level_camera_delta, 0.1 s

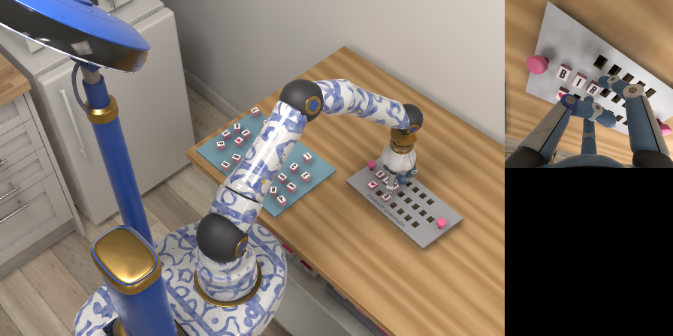R 314 1473 1183, -3 100 4, 62 5 -79, 36, tips 0 29 102, 22 12 149, -21 12 148. Base. Camera 1513, -3 76 65, 100 5 0

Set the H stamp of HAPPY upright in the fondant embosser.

R500494500500500500501t500499499i500500498m499500499 B500500500
